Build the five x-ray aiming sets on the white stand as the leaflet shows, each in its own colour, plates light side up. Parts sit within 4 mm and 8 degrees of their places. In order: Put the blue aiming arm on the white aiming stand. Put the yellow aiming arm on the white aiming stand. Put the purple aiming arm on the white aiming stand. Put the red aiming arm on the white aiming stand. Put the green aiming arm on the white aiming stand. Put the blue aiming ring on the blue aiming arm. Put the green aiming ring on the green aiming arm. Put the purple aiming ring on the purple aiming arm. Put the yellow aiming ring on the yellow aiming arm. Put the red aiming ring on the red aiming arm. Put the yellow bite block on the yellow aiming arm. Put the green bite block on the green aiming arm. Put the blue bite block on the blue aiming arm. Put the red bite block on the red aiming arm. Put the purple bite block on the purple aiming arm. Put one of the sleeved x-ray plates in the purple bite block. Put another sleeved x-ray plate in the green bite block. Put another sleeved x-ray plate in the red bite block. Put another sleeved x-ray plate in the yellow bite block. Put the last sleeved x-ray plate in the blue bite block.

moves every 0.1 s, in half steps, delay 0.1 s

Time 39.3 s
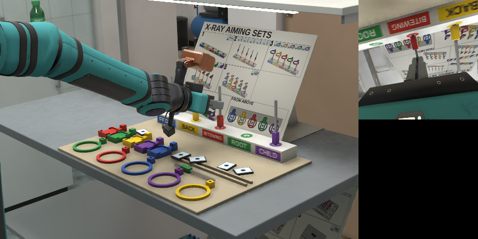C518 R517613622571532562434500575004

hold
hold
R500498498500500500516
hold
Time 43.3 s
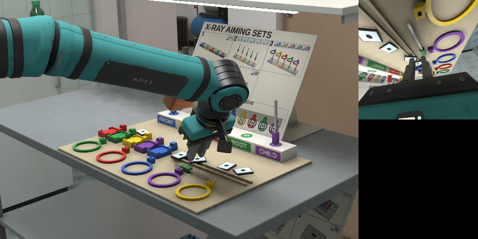C518 R500626563468582548420503440017

R504504476496482506500
R502502486
hold
hold
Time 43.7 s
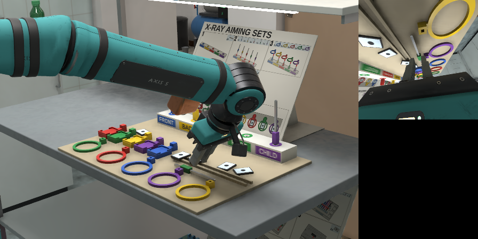C518 R500627560462581544425501434017

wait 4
R498500500
hold
hold
R496514500
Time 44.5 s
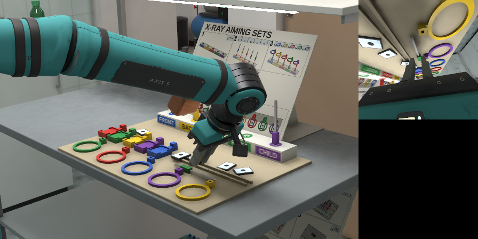C518 R500627560462582544425500434017

R496526500
R496538500
R498536500
R500526498
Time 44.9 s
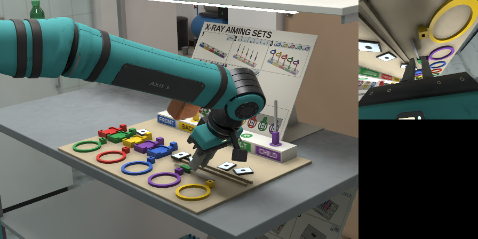C518 R500632560462582544425500434017

R500514498
R500504498
R498500498498500500483
hold
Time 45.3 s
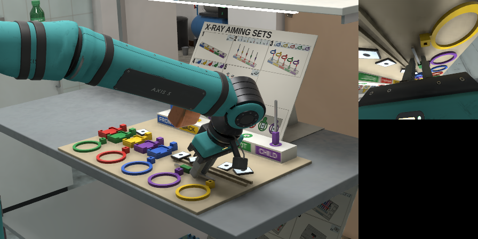C518 R500634560462582544425500434017

hold
hold
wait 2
R500484500
R500472500500500498500
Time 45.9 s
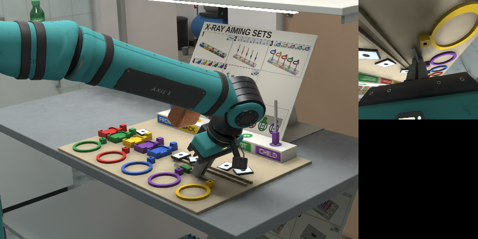C518 R500633560462582543425499434004

R504462504500492488500
R506462508500484476500
R512464514499476466500
R516468518499472460500
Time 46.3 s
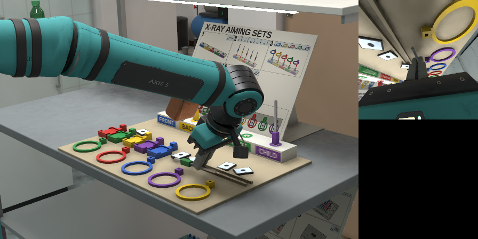C518 R501628561467585540429506429004

R520470522499472456500
R522472526499470456500
R524472530499470456500
R527474532499470456500
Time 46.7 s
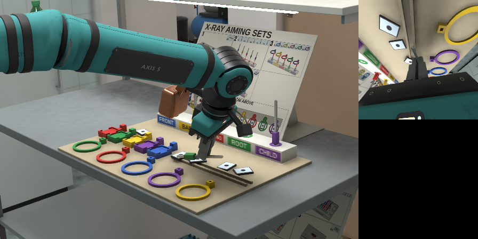C518 R505624565482592535445520419004

R527476532499470456500
R529474534499470454500
R529474536499470456500
R529474536499470456500
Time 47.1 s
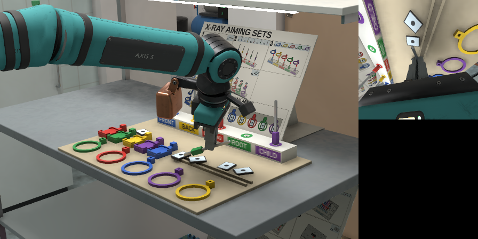C518 R510620571501595533468531411004

R529474538497470456500
R531474538497470456500
R531472540499470456500
R531472542499470456500
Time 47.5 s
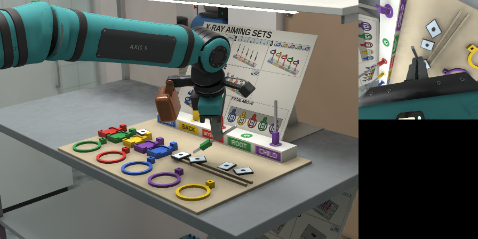C518 R515617577518593533491534407004

R531472542499470456500
R529472542497470456500
R529472544497470456500
R529472544497470456500
